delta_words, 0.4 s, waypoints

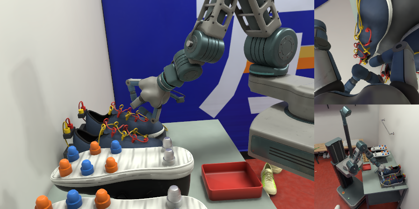R -101 293 782, -68 60 41, -53 -3 -85, 81, tips 0 -123 138, 21 0 124, 0 -23 99, -21 0 125. Base. Camera 433, -2 34 94, 100 7 0

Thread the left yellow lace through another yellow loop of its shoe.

R left 15 down 17 away 7 tipnear 2 cw 1 tipleft 1t500498498i500500500m500500500r500500500 B500500500
